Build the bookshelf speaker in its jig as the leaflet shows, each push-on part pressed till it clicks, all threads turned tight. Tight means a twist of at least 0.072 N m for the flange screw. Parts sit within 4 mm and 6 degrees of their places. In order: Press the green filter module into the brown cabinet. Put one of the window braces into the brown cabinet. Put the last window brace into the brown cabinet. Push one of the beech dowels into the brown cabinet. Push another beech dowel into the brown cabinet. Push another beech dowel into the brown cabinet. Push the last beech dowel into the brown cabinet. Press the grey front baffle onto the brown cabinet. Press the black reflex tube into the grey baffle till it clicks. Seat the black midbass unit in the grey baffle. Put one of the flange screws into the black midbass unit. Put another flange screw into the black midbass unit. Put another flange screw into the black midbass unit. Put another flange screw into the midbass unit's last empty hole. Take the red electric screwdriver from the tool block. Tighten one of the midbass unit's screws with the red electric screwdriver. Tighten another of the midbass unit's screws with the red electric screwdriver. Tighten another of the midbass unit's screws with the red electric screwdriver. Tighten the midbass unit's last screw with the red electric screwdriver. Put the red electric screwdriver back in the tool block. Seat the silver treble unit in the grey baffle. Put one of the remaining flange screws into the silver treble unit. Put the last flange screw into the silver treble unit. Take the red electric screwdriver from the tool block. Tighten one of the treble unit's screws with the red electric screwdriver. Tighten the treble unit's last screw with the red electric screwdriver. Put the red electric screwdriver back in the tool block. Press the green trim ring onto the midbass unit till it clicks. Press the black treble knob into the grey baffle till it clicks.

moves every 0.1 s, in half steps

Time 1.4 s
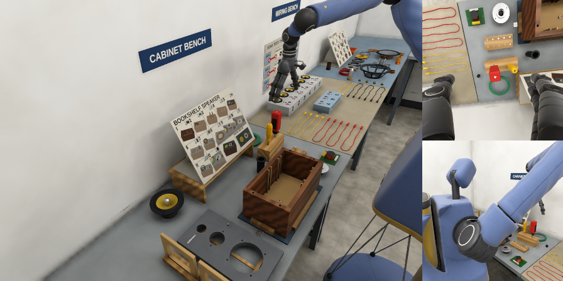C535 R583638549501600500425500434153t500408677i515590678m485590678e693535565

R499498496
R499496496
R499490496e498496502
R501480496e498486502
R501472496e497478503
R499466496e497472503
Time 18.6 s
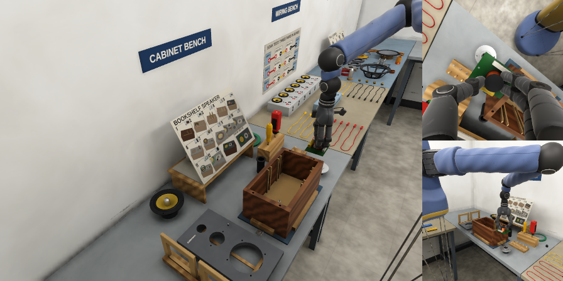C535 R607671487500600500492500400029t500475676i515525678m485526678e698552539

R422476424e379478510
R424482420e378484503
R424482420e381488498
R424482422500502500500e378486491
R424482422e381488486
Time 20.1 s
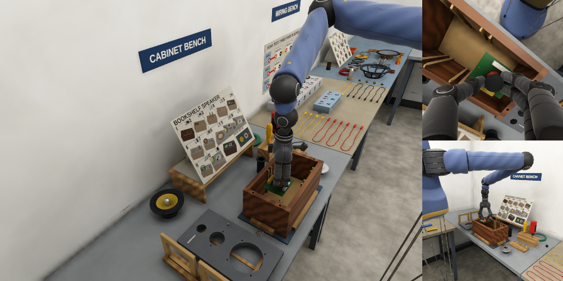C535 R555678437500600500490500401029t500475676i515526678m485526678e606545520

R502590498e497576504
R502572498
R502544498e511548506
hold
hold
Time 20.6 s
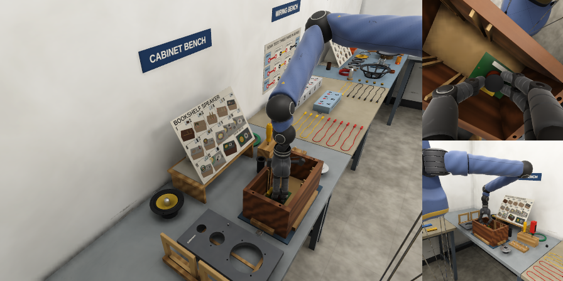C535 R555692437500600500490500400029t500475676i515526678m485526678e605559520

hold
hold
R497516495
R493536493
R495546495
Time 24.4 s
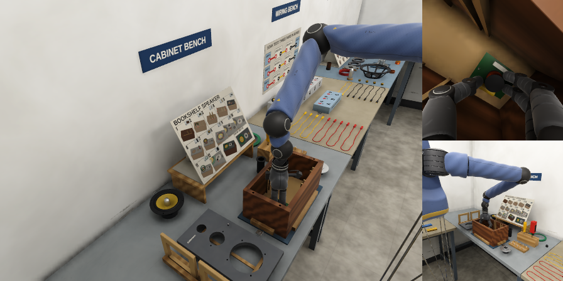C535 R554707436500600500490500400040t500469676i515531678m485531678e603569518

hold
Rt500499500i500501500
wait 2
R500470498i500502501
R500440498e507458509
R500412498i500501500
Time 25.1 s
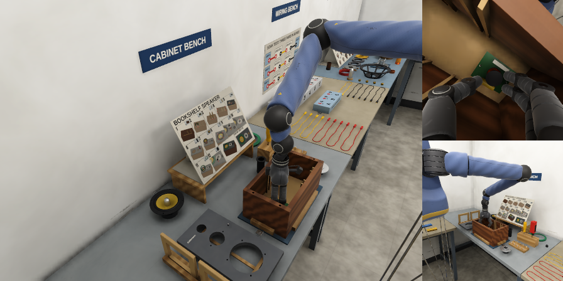C535 R554699436499600500490499400042t500467677i515532678m485531678e604565518

R503396496m500501500
R503388496e514430511
R501392494t500503500i500497500m500497500e511430506
R493408485500502498500t500505499i500496499m500496499e502442500
R481424470500504498500t500502500i500497500m500498500e482454487
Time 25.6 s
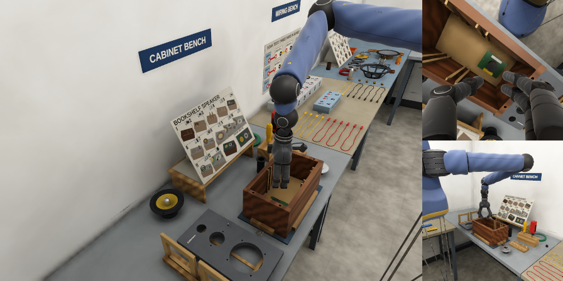C535 R553673434499600499489499401036t500470676i515529678m485529678e606548520

R464444447500508498500t500506499i500495499m500496499e454468470
R450460424500514498500t500499500i500501500m500501500e429482451
R442478411500516498500i500501501m500500501e410470432
R441490407500518498500i500501501m500501501e408462423
R439496406500518500500e413480418
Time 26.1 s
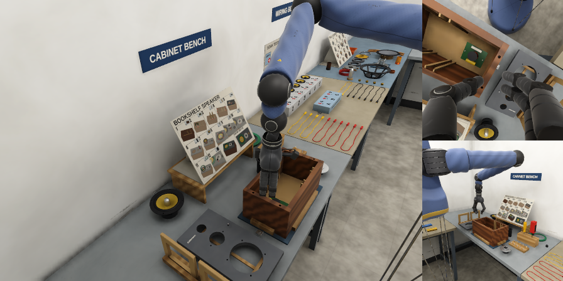C535 R541666417500600500477500403036t500470676i515529678m485529678e586538504

R441498407500516500500e423504426
R441496407500516502500e429512427
R441498407500518502500e432516423
R441500407500518500500e435518420
R439500404498518500500e441516421
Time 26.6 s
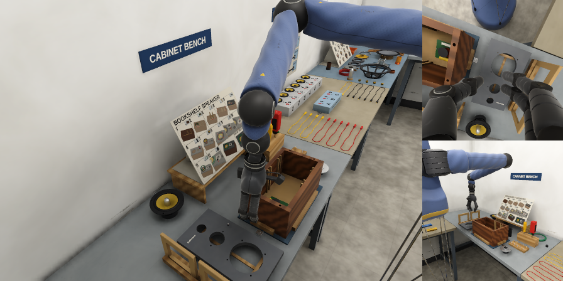C535 R524666392501600500462501408036t500470676i515528678m485528678e565540482

R439500404498516502500e444492413
R441500407500516502500e444476401
R441498407500518502500e449488404
R441500407500518502500
R441508409500516502500
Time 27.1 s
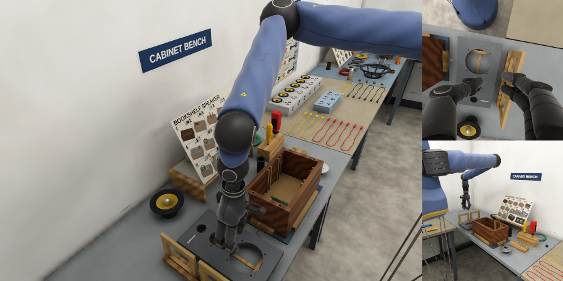C535 R506667365501600500446501416036t500470676i515528678m485528678e551538457

R440516413500516502500
R452534425500514502500e468538424
R463548441500510502500e475540433
R481554466500506502500
R494550487
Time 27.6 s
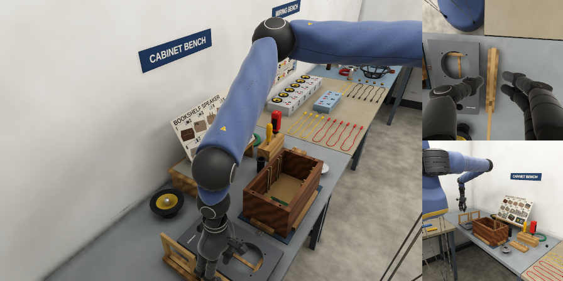C535 R496678350501600500438501422036t500470676i515528678m485528678e543548438

R500530498
hold
hold
hold
hold
hold
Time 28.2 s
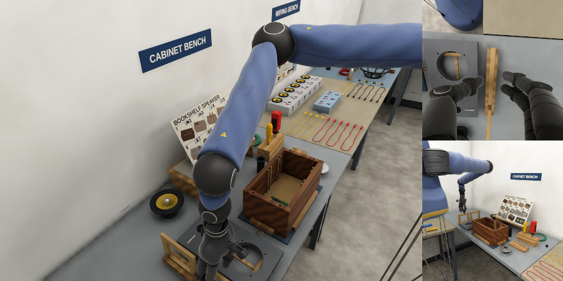C535 R496681350500600500438500421036t500470676i515528678m485528678e543551437

R502500500
R502500502
R502498500
hold
hold
hold
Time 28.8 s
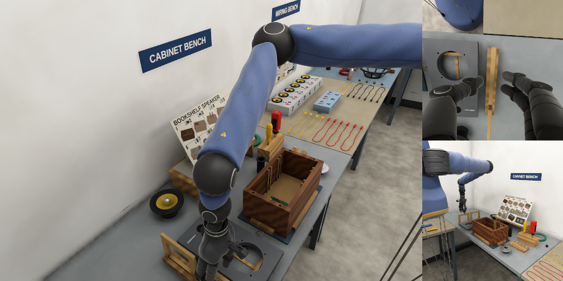C535 R496681350500600500438500421036t500470676i515528678m485528678e543551438

R497514504
R497532508
R497538506
R500532500
R500518498
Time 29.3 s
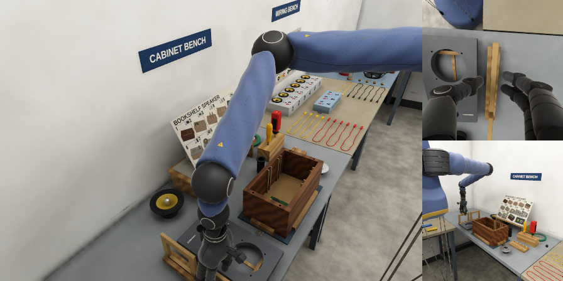C535 R495689352501600500438500421036t500470676i515528678m485528678e543556437

R503506496
hold
Rt500503501i500495500m500495500
Rt500504501
Rt500504500i500494500m500495500
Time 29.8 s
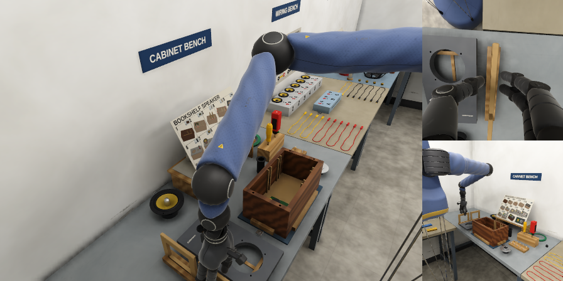C535 R495689351500600500438500421031t500472677i515525678m485525678e543557437

Rt500506500i500494500m500495500
Rt500506500i500494500m500495500
Rt500505500i500494500m500495500
Rt500505500i500494500m500495500
Rt500505500i500494500m500495500
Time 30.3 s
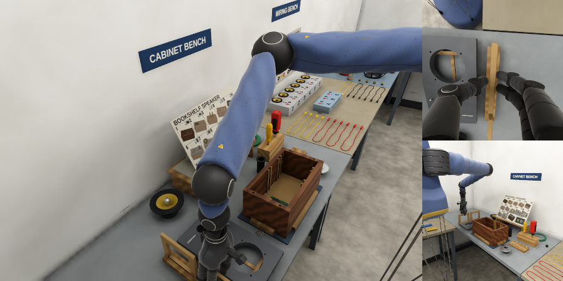C535 R495689351500600500438500421015t500480677i515516678m485518678e543557437

Rt500505500i500494500m500494500
Rt500502500i500497500m500494500
Rt500500499i500499499m500494499
Rt500510496i500492496m500494497
Rt500520492i500486494m500489495
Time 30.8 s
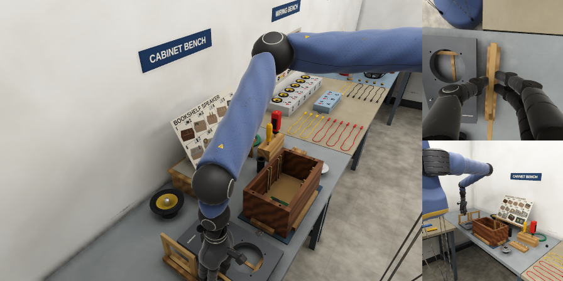C535 R495689351500600500438500421009t500482677i515513678m485512678e543557437

Rt500526488i500481492m500484492
Rm500483492
Rm500482492
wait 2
R502472498e498478500
R502442500
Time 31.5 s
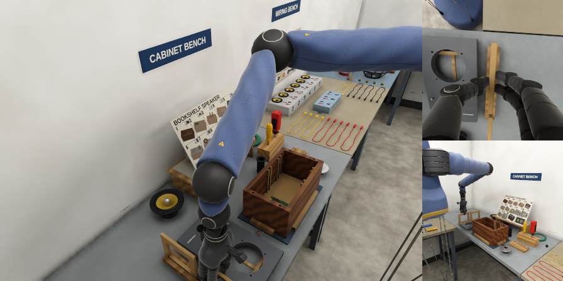C535 R495686351500600500438500421006t500484676i515513678m485513678e543555437

R505418505
R512410512
R525410533
R540418551e527446566
R551432572e537448581
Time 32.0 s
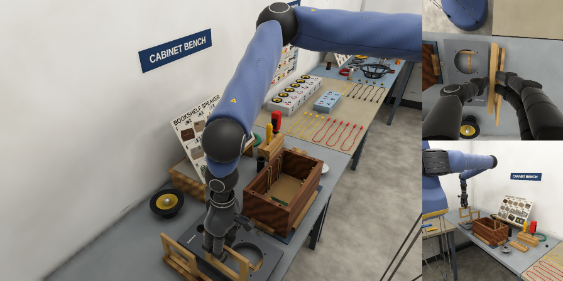C535 R501664360499600500438499421006t500484676i515513678m485513678e547540448

R557444581498500498500e544458589
R561458583e549472596
R562466586499500496500e551480592
R564474588e558482597
R564476588498500498500e565484596
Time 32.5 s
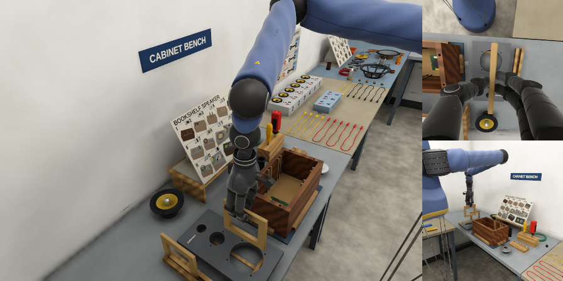C535 R518654383500600498438498421006t500484676i515513678m485513678e560531473

R566476588e568484591
R566476588499500496500e572486589
R564478588e576490588
R564478588e581490585
R564476588e585488582
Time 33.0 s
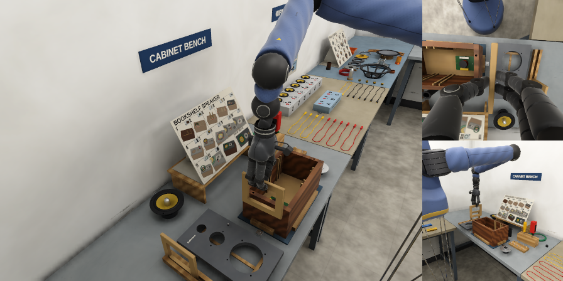C535 R533649405501600496438498421006t500484676i515513678m485513678e581527497

R564476588499500496500e592486579
R564476586e597488575
R564476586e600486570
R564476588500500498500e602460556
R564476588498500498500e609456551
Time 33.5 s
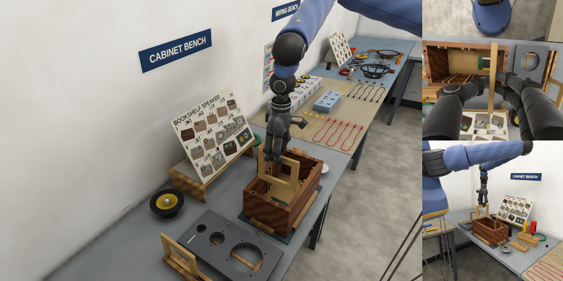C535 R550643429502600495438498421006t500484676i515513678m485513678e607521516

R564474586e616476554
R566476586e618496555
R564476588500500498500e619502549
R564480588e620508545
R562486588499500496500e619514539
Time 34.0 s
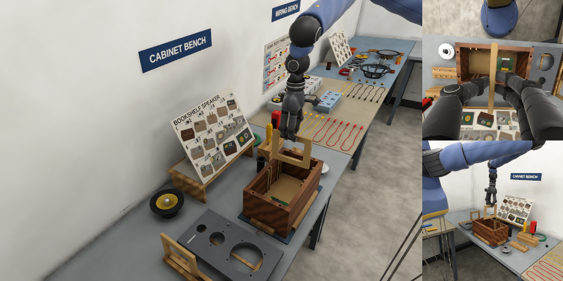C535 R569637456503600493438496421006t500484676i515513678m485513678e639518530

R561496583e612522533
R549516567e587530525
R535534547e556532518
R518546525e524534512
R505544507e507528509
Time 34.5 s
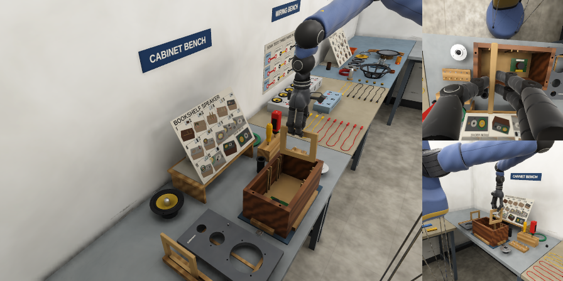C535 R579645470505600492438497421006t500484676i515513678m485513678e658525536

R502528498e499516504
R503508496
hold
hold
hold
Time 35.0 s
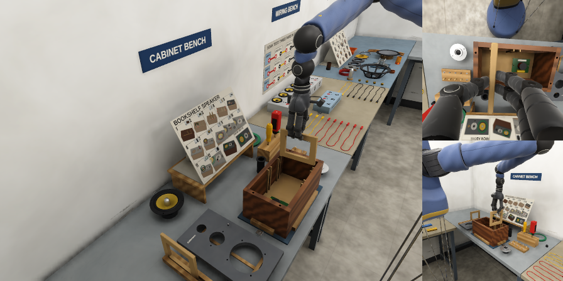C535 R579648470505600493438497421006t500484676i515513678m485513678e657527536

hold
R499496496
R497496493
hold
R501496496
